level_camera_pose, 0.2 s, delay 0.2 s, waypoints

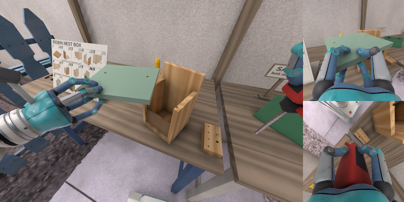R 238 73 123, -2 100 -1, 37 1 93, 34, tips 0 -25 122, 22 0 122, 0 23 122, -25 0 122. L -139 156 210, 67 0 74, 53 -70 -48, 17, tips 0 18 121, 19 0 122, 0 -13 122, -13 0 122. Base. Head 12 42. Camera 1244, 0 67 74, 100 0 0
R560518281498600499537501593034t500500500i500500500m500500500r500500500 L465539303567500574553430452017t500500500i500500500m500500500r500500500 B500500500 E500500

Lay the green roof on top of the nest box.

R559518281498600500538501592020t501539469i453500448m502452450r549500451 L474538303578500563545430445003t500466470i454499444m500545442r543499443
